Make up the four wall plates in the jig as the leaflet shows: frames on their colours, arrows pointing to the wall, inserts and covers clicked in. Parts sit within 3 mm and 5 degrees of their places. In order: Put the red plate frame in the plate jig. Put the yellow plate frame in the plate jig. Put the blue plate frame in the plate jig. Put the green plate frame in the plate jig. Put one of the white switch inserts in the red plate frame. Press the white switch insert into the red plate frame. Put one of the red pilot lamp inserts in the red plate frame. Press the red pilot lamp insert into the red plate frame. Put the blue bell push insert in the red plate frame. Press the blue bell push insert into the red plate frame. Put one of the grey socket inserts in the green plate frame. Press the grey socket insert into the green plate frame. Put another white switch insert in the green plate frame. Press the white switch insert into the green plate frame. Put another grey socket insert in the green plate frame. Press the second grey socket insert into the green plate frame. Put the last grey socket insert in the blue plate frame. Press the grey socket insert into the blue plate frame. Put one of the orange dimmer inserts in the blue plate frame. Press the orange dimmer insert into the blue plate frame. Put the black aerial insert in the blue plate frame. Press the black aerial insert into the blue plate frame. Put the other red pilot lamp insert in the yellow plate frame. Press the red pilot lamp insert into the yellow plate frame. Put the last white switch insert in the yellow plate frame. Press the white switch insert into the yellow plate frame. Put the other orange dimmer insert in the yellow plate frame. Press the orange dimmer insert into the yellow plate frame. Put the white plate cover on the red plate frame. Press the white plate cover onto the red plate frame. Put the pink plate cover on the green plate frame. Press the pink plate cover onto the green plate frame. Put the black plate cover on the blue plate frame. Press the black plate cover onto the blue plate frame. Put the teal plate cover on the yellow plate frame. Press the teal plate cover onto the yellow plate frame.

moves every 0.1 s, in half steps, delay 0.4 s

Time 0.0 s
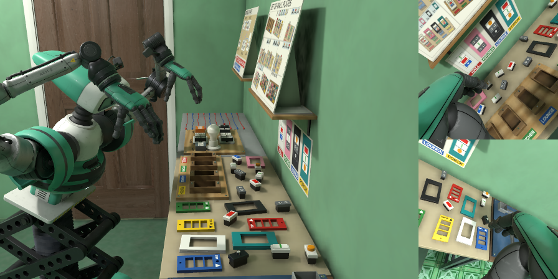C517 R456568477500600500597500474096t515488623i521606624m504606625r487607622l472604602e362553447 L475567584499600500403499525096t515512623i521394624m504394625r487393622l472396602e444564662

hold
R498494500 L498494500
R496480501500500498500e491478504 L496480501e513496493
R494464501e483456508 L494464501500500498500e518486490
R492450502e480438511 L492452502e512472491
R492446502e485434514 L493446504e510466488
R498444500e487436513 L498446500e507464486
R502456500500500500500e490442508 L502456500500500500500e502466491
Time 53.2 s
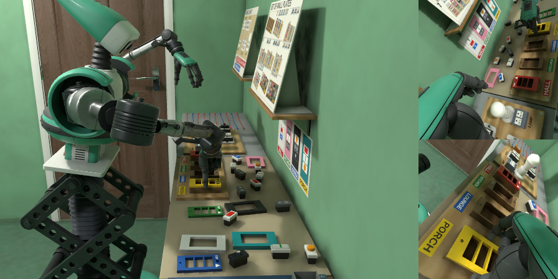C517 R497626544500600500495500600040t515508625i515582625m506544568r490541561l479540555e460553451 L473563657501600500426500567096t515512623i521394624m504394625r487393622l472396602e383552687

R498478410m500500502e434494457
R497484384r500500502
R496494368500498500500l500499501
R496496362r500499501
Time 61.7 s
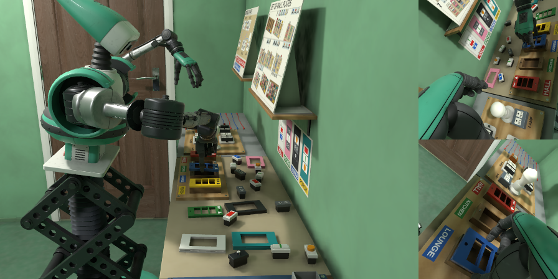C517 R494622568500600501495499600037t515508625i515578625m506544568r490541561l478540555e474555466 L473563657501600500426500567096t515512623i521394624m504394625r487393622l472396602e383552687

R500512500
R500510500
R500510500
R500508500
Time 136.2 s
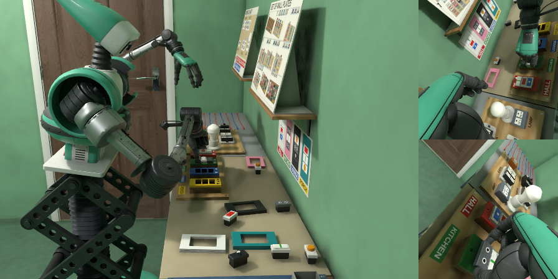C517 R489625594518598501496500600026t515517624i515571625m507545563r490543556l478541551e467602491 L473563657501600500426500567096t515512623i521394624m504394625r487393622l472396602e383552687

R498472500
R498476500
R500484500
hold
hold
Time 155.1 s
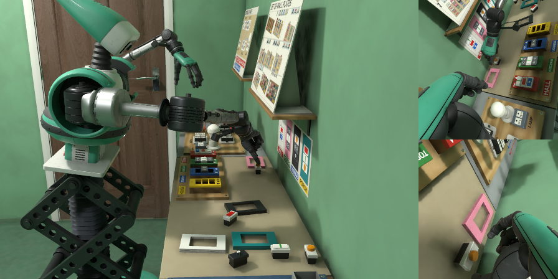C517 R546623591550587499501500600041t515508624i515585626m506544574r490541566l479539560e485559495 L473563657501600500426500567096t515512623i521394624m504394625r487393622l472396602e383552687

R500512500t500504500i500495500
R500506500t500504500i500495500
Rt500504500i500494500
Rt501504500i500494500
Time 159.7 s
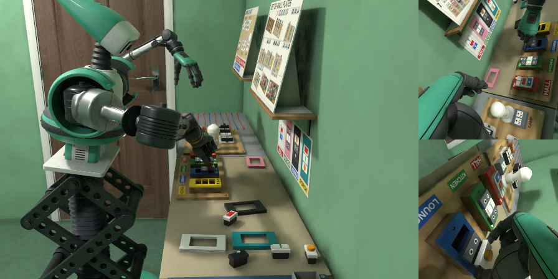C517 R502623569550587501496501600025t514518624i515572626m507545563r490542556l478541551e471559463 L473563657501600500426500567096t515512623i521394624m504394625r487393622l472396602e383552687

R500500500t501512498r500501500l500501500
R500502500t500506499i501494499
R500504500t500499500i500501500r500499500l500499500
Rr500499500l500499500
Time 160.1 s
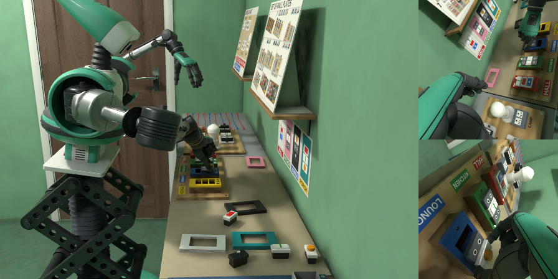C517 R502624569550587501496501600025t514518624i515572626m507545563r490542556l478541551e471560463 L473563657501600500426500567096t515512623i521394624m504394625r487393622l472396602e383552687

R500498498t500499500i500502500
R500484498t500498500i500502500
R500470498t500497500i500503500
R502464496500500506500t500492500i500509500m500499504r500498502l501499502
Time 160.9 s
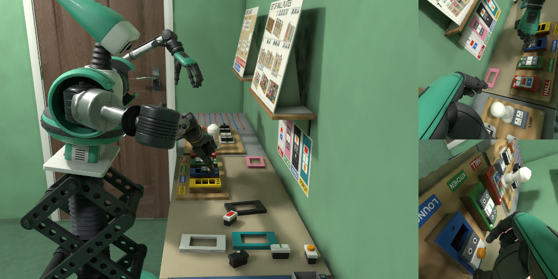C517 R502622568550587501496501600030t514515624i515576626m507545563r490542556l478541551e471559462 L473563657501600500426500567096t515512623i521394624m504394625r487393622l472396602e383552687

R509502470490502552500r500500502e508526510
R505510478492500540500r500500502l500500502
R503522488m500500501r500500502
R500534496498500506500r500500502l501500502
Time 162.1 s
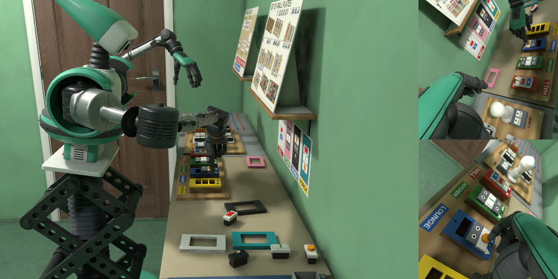C517 R503620560502600495496505600038t515509624i514581624m507543574r490540566l479539559e472559464 L472563657501600500426501567096t515512623i521394624m504394625r487393622l472396602e382551687

R498534494i501510501
R498510494i501511501
R498490494i501511501
R498484496490502500500i502510500
R501480488494504498500i501502500
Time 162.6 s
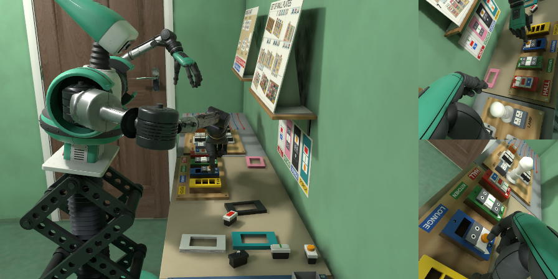C517 R503620560502600497496504600038t515509624i515580625m507543574r490540566l479539559e471559463 L472563657501600500426501567096t515512623i521394624m504394625r487393622l472396602e383552687

R502476464496510500500i499495499e481480475
R509474436500516500500i499493500e460480452
R514480405502526500500e437488435
R519488381502532500500i500498500e415496422
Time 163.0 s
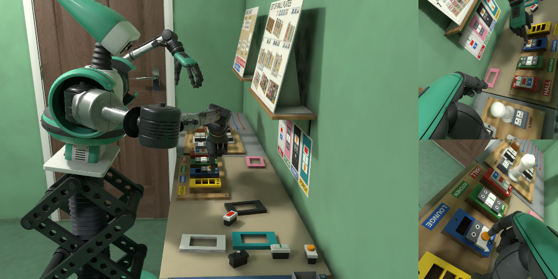C517 R503618559501600492496508600043t515509624i516592626m507543574r490540566l479539559e472558463 L473564657501600500426500567096t515512623i521394624m504394625r487393622l472396602e383552687

R520494365502536500500e403500426
R520498361502538500500e399506436
R520498359502538500500e396502446
R520502357502538500500
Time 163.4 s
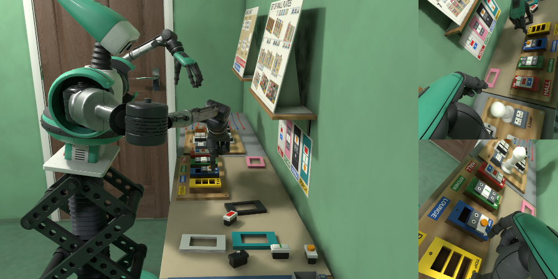C517 R505614546500600492508508599041t515509624i515586626m507543574r490540566l479539559e464555454 L473563657501600500426501567096t515512623i521394624m504394625r487393622l472396602e383552687

R522500357502538498500
R522500357502538498500
R522500359502538498500
R522502357502538498500
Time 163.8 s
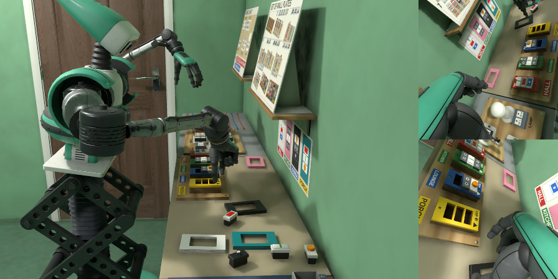C517 R508613521499600494531506595040t515509624i515585626m507543574r490540566l479539559e442555440 L473563657501600500426501567096t515512623i521394624m504394625r487393622l472396602e383552687

R520502357502538498500
R520506361502538498500
R518516369502536498500
R517528383500532498500
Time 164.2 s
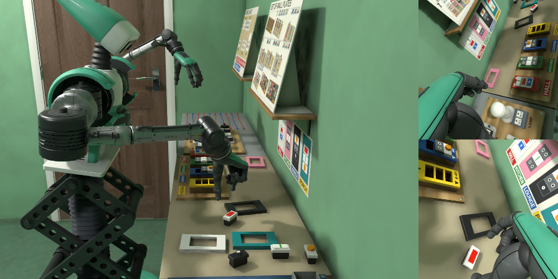C517 R513613487499600498559503581040t515509624i515585626m507543574r490540566l479539559e425556435 L473563657501600500426500567096t515512623i521394624m504394625r487393622l472396602e383552687

R512538408500524498500
R511538438500516498500
R505530468
R502518490498504500500
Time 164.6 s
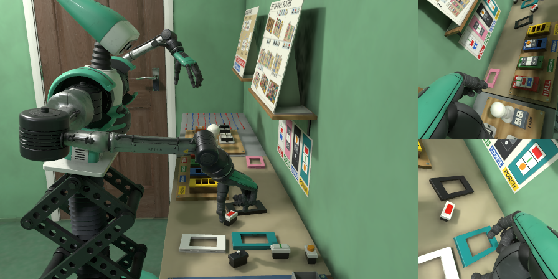C517 R517614458500600500578500562040t515509624i515585626m507543574r490540566l479539559e417555434 L473563657501600500426500567096t515512623i521394624m504394625r487393622l472396602e383552687

R500508498
hold
hold
R496514500500498500500t500503500i500497500
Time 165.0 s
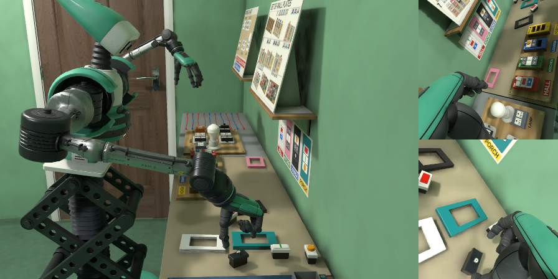C517 R519622444501600501586499551040t515509624i515585626m507543574r490540566l479539559e418556434 L473563657501600500426500567096t515512623i521394624m504394625r487393622l472396602e383552687

R496528500t500504500i500496500
R496534500t500504500i500496500
R500530500t500504500i500495500
R500524500t500503500i500495500
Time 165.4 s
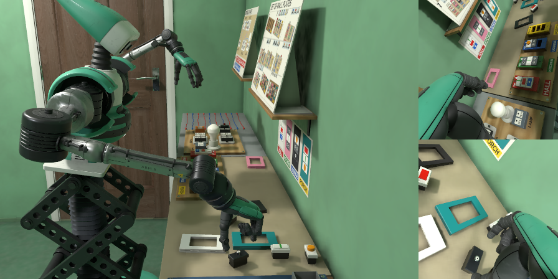C517 R519623444501600500586499551040t515509624i515585626m507543574r490540566l479539559e418556434 L473563657501600500426500567096t515512623i521394624m504394625r487393622l472396602e383552687

R500516500t500503500i500495500
R500506500t500504500i500495500
Rt500504500i500495500
Rt500504500i500495500
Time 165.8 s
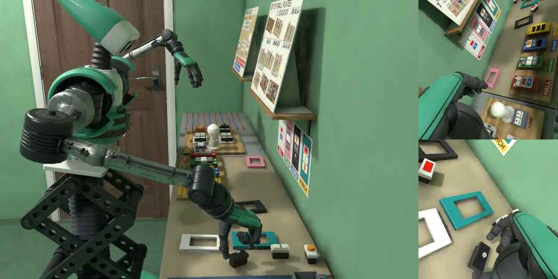C517 R518629443501600500586499551033t515513624i515580626m507543574r490540566l479539559e419556434 L473563657501600500426500567096t515512623i521394624m504394625r487393622l472396602e383552687

Rt500501500i500498500
Rt500505499i500494499m500500499r500500499l500500499
Rt501510499i501490498m500500497r500500497l500500497
Rt501512498i501489497
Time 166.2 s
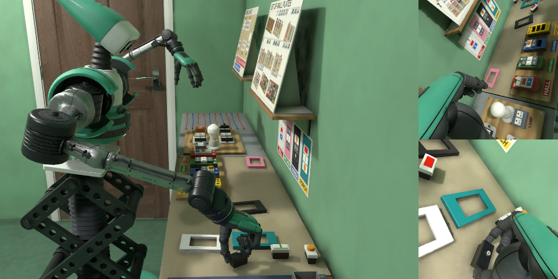C517 R518631444501600500586499551026t515517625i515574626m507543574r490540566l479539559e420556434 L473563657501600500426500567096t515512623i521394624m504394625r487393622l472396602e383552687

Rt500513498i501488497m500500497r500500497l501500497
Rm500500497r500500497
R500494500i501488498m500500497l501501498
R500484502t501513498m500500497r500500497l500500498
R498470506500498500500
R495458516500496500500m500500497r500501497l500500498
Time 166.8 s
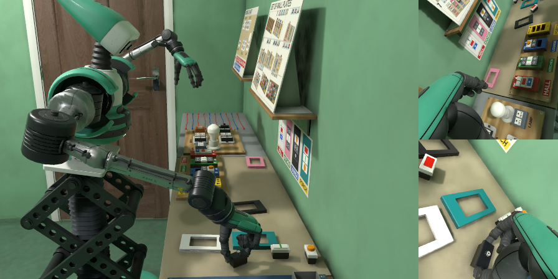C517 R518631444501600500586499551025t515518624i515572625m507543571r490540563l479539556e420556434 L473563657501600500426500567096t515512623i521394624m504394625r487393622l472396602e383552687

R490446540500490500500
R485440565500484500500m500500497r500501498l500501498
R480442595500476500500
R473452615500472502500
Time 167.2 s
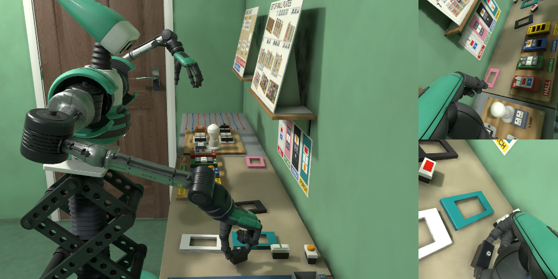C517 R518629444501600500586499551024t515518624i515572625m507543568r490540560l479540554e419556434 L473563657501600500426500567096t515512623i521394624m504394625r487393622l472396602e383552687

R471466627500468502500m500501499r499501499l500501499
R470480633500466500500
R470492635502466500500
R468498633502468502500
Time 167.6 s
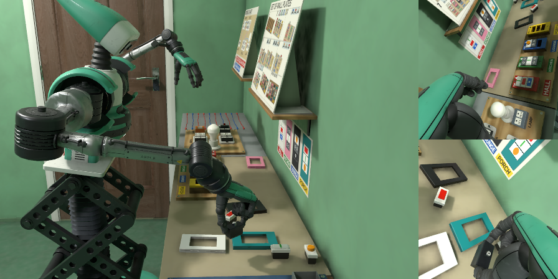C517 R515616457501600500579499561024t515518624i515572625m507543564r490541557l478541552e415555434 L473563657501600500426500567096t515512623i521394624m504394625r487393622l472396602e383552687

R468500633502468502500
R468502633500468500500
R468502633500466500500
R468502633502466500500e581506521
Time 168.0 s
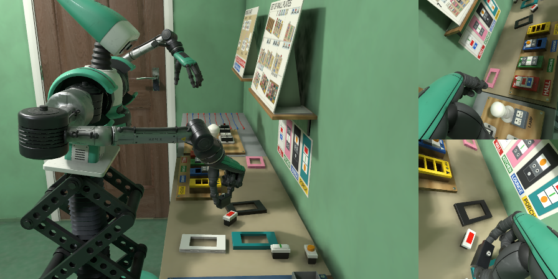C517 R509611484501600500563500578025t515518624i515572625m507544563r490542556l478542551e418555434 L473563657501600500426500567096t515512623i521394624m504394625r487393622l472396602e383552687

R470500631502468500500
R470498631502468500500
R468502633502468500500
R470504631502468500500e601506562
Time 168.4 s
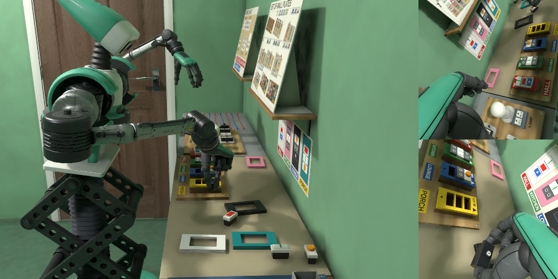C517 R503612512500600499543501590025t515518624i515572625m507544563r490542556l478542551e431557436 L473563657501600500426500567096t515512623i521394624m504394625r487393622l472396602e383552687

R471508623502470500500
R473512613500472500500
R478516589502478500500
R485516563502484498500
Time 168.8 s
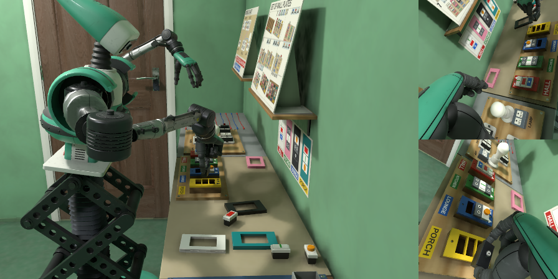C517 R497612540500600500520500598025t515518624i515572625m507544563r490542556l478542551e451559445 L473563657501600500426500567096t515512623i521394624m504394625r487393622l472396602e383551687

R493514534502492498500
R497508514
hold
hold
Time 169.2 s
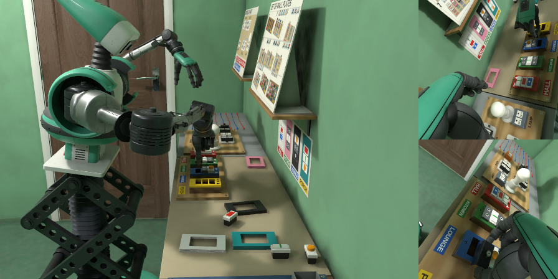C517 R491615564500600499500501600025t515518624i515572625m507544563r490542556l478542551e469561460 L473564657501600500426500567096t515512623i521394624m504394625r487393622l472396602e383552687

R500500498
hold
R500500500500498500500
R500502500500496500500
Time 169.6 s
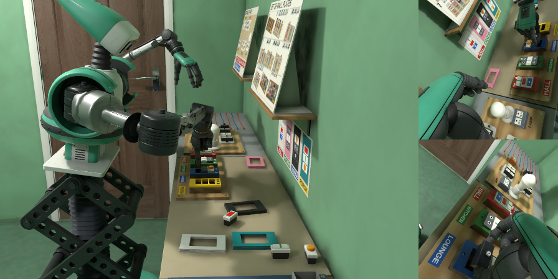C517 R490617568500600500496500600025t515518624i515572625m507544563r490542556l478542551e472562464 L473563657501600500426500567096t515512623i521394624m504394625r487393622l472396602e383552687

R500506498500494500500
R498510498
R498512500
R500512500
R500512500
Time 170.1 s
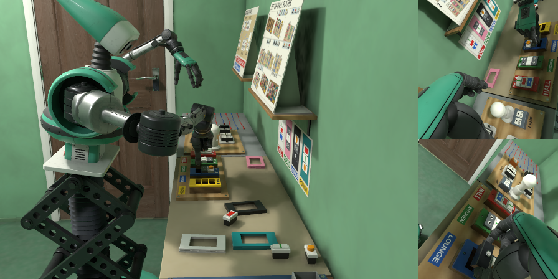C517 R491617568500600500495500600025t515518624i515572625m507544563r490542556l478542551e471563464 L473563657501600500426500567096t515512623i521394624m504394625r487393622l472396602e383552687

R500512500
R500510500
R500510500
R500510500
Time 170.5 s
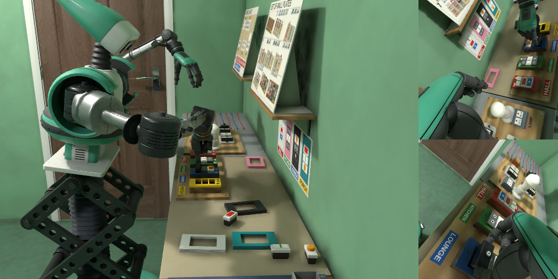C517 R490620568500600500493500600025t515518624i515572625m507544563r490542556l478542551e471564464 L473563657501600500426500567096t515512623i521394624m504394625r487393622l472396602e383552687

R500512500
R500510500
R500506500
hold
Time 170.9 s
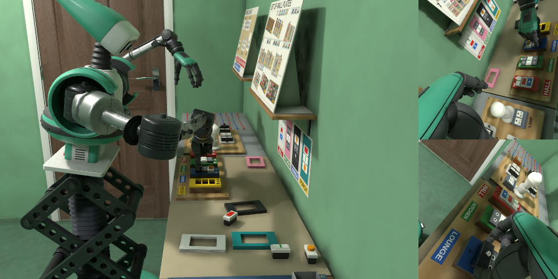C517 R490622568500600500493500600025t515518624i515572625m507544563r490542556l478542551e471565464 L473563657501600500426500567096t515512623i521394624m504394625r487393622l472396602e383552687

hold
hold
R500502500t500506499i501494499
Rt501500500i500499500
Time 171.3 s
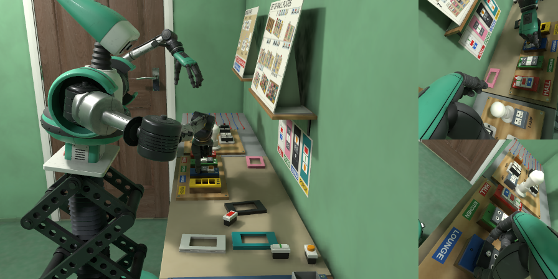C517 R490624568500600500493500600025t515518624i515572625m507544563r490542556l478542551e471566464 L473563657501600500426500567096t515512623i521394624m504394625r487393622l472396602e383552687

R500502498t500499500i500501500
R500498498t500499500i500502500
R498484500t500498500i500502500e502486500
R500470500498500500500t500497500i500502500
R500468496t500492500i500509500m500499504r500500503l500499503
R501474488496500502500i500509500m500500506r500499504
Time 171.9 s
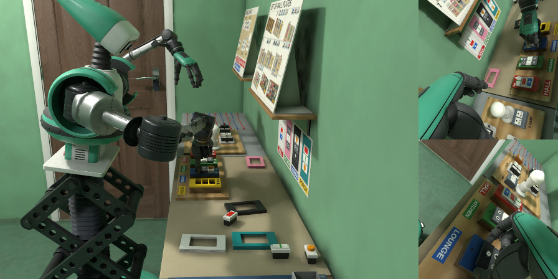C517 R491625568500600500493500600027t515517624i515573625m507544563r490542556l478542551e471566464 L473563657501600500426500567096t515512623i521394624m504394625r487393622l472396602e383552687

R501482472490502502500t500496500i500507500m500500506r500498507l501498506
R502490460486504499500m500500506
R502500460488504499500m500499505r500500504l500500503
R499508470490502500500r500500502l500500502
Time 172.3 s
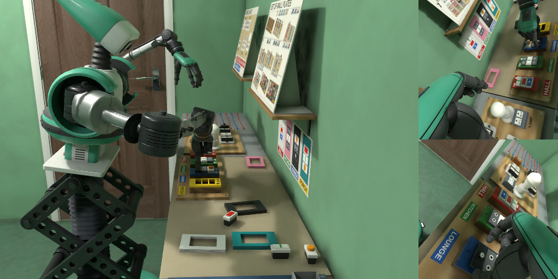C517 R490620568501600500493501600033t515513624i515578626m507544564r490542557l478541551e472563464 L473563657501600500426500567096t515512623i521394624m504394625r487393622l472396602e383552687

R501520486r500500502
R500530496
R500534500m500501501l501500501
R500542496
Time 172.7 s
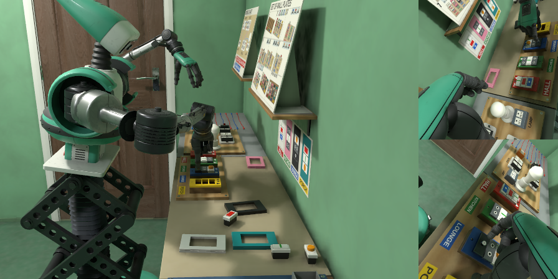C517 R491618561500600492495508600040t515509624i515585626m507543572r490540564l478539557e469561461 L473563657501600500426500567096t515512623i521394624m504394625r487393622l472396602e383552687

R500540494i500504501
hold
Ri501507501
hold
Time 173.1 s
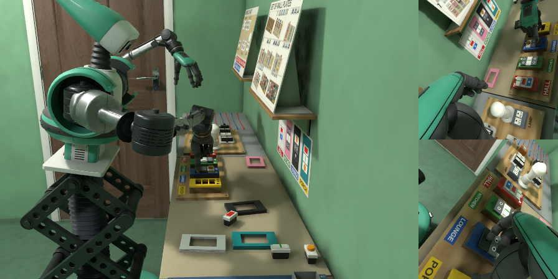C517 R491620559501600491496509600039t515509624i515582625m507543574r490540565l478539559e469562460 L473563657501600500426501567096t515512623i521394624m504394625r487393622l472396602e383552687

Ri501508502
Ri501509502
R500534494
R500514494i501510501
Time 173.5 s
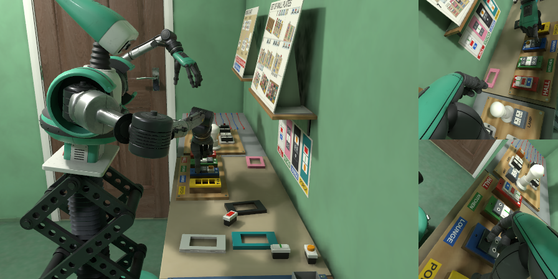C517 R491620560501600495496505600038t515509624i515581624m507544574r490540566l479539559e468563459 L472563657501600500426501567096t515512623i521394624m504394625r487393622l472396602e383552687

R500492494i501511501e510482508
R502484496i501510500
R504480494494502500500i500501500
R509476472498508500500i499495500
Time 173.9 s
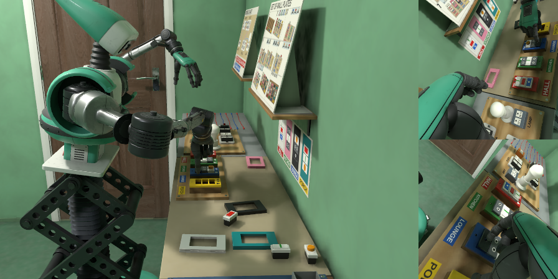C517 R491620559501600495496505600038t515509624i515581625m507544574r490540566l479539559e468563459 L472563657501600500426501567096t515512623i521394624m504394625r487393622l472396602e383552687

R518474445500516500500i499493500
R534478415502524500500
R543486392504532500500
R549492376506536500500
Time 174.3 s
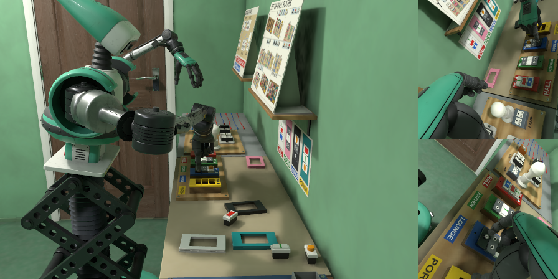C517 R491618558500600491496509599044t515509624i516592626m507544574r490540566l479539559e468560459 L473564657501600500426500567096t515512623i521394624m504394625r487393622l472396602e383552687

R550498370506536498500
R552500368504538498500
R552504368504538498500
R549514374504536498500
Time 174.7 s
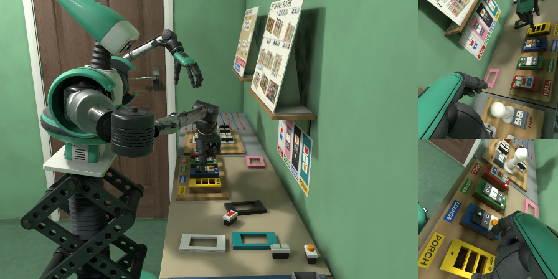C517 R497613542499600492513508599041t515509624i515585626m507544574r490540566l479539559e456559448 L473563657501600500426500567096t515512623i521394624m504394625r487393622l472396602e383552687

R545526384504532498500
R534534409502526498500
R525536435500518498500
R514530465500510498500
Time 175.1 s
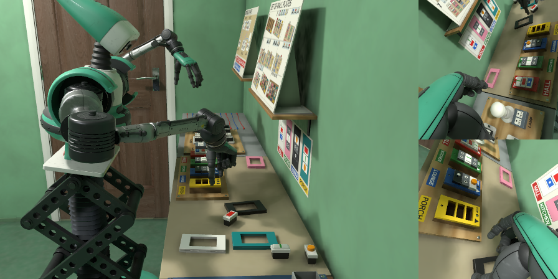C517 R508613514498600497539503592040t515509624i515585626m507544574r490540566l479539559e438558439 L473563657501600500426501567096t515512623i521394624m504394625r487393622l472396602e383552687

R507518486
R500510498
hold
hold
